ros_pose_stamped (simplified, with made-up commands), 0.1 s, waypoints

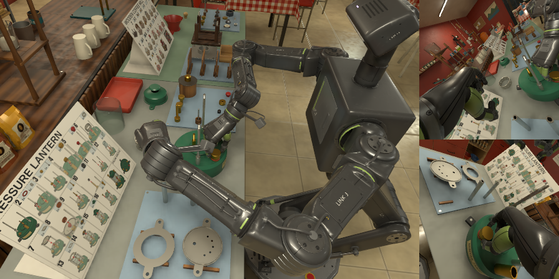R 412 48 93, 2 1 -100, 81 58 2, 21, tips 14 22 124, 15 71 125, 7 45 70, -10 41 62, -21 40 56. L 563 191 246, 14 -34 -93, -37 85 -37, 28, tips 16 -17 107, 16 -76 108, 6 -44 74, -10 -40 66, -21 -39 59. Base. Camera 408 705 808, 3 -71 -71, -99 -9 5
right_pose: {position: {x: 0.4115, y: 0.0484, z: 0.0927}, orientation: {x: 0.457, y: 0.890, z: 0.008, w: 0.007}}
right_gripper: {position: 0.0210}
right_thumb: {thumb_x: 0.0141, thumb_y: 0.0220, thumb_z: 0.1242}
right_index: {index_x: 0.0147, index_y: 0.0713, index_z: 0.1254}
right_middle: {middle_x: 0.0065, middle_y: 0.0447, middle_z: 0.0695}
right_ring: {ring_x: -0.0101, ring_y: 0.0412, ring_z: 0.0624}
right_little: {little_x: -0.0212, little_y: 0.0402, little_z: 0.0564}
left_pose: {position: {x: 0.5627, y: 0.1914, z: 0.2457}, orientation: {x: -0.196, y: 0.962, z: -0.186, w: 0.034}}
left_gripper: {position: 0.0278}
left_thumb: {thumb_x: 0.0158, thumb_y: -0.0172, thumb_z: 0.1068}
left_index: {index_x: 0.0164, index_y: -0.0764, index_z: 0.1082}
left_middle: {middle_x: 0.0064, middle_y: -0.0435, middle_z: 0.0743}
left_ring: {ring_x: -0.0099, ring_y: -0.0404, ring_z: 0.0660}
left_little: {little_x: -0.0210, little_y: -0.0389, little_z: 0.0595}
base: {forward: 0.0000, left: 0.0000, turn_left: 0.000}

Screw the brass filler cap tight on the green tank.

right_pose: {position: {x: 0.4117, y: 0.0488, z: 0.0938}, orientation: {x: 0.461, y: 0.888, z: 0.005, w: 0.002}}
right_gripper: {position: 0.0221}
right_thumb: {thumb_x: 0.0018, thumb_y: 0.0220, thumb_z: 0.1242}
right_index: {index_x: 0.0274, index_y: 0.0703, index_z: 0.1254}
right_middle: {middle_x: 0.0065, middle_y: 0.0447, middle_z: 0.0687}
right_ring: {ring_x: -0.0102, ring_y: 0.0412, ring_z: 0.0621}
right_little: {little_x: -0.0212, little_y: 0.0403, little_z: 0.0560}
left_pose: {position: {x: 0.5628, y: 0.1909, z: 0.2456}, orientation: {x: -0.199, y: 0.962, z: -0.186, w: 0.035}}
left_gripper: {position: 0.0279}
left_thumb: {thumb_x: 0.0157, thumb_y: -0.0171, thumb_z: 0.1067}
left_middle: {middle_x: 0.0065, middle_y: -0.0437, middle_z: 0.0738}
left_little: {little_x: -0.0216, little_y: -0.0388, little_z: 0.0595}
base: {forward: -0.0001, left: 0.0003, turn_left: 0.000}
